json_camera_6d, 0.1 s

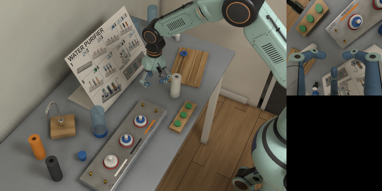R 41 -59 1435, 0 68 74, -98 -15 13, 46, tips 0 -31 133, 27 15 133, -26 15 133. Base. Camera 1189, 0 -66 -75
{"arm": {"position": [0.041, -0.059, 1.435], "rotation": [-0.199, 0.720, -0.665, -0.980, -0.149, 0.133], "gripper": 0.046, "thumb": [0.000, -0.031, 0.133], "index": [0.027, 0.015, 0.133], "middle": [-0.026, 0.015, 0.133]}, "base": [0.000, 0.000, 0.000]}

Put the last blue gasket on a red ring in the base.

{"arm": {"position": [0.063, -0.093, 1.462], "rotation": [-0.342, 0.698, -0.630, -0.940, -0.252, 0.232], "gripper": 0.046, "thumb": [0.000, -0.031, 0.133], "index": [0.026, 0.015, 0.133], "middle": [-0.026, 0.015, 0.132]}, "base": [0.000, 0.000, 0.000]}
